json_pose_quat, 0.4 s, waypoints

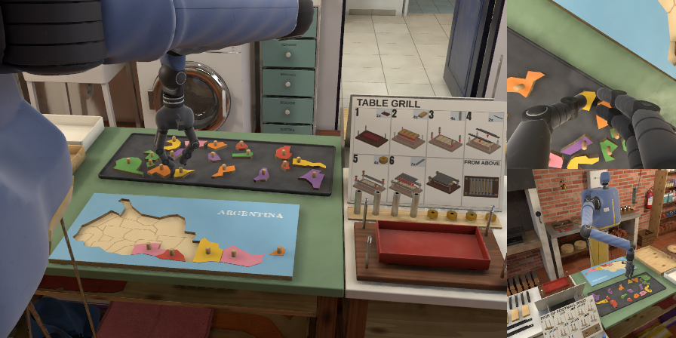R 780 -228 874, -3 4 -100, -35 93 5, 14, tips 0 -19 177, 15 18 178, -15 17 178. Base. Camera -636 -547 1670, 86 5 -50, 5 -100 -2
{"arm": {"position": [0.780, -0.228, 0.874], "rotation": [0.011, 0.181, -0.983, -0.022], "gripper": 0.014, "thumb": [0.000, -0.019, 0.177], "index": [0.015, 0.018, 0.178], "middle": [-0.015, 0.017, 0.178]}, "base": [0.000, 0.000, 0.000]}

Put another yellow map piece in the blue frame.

{"arm": {"position": [0.812, -0.230, 0.863], "rotation": [0.005, 0.143, -0.990, -0.021]}}
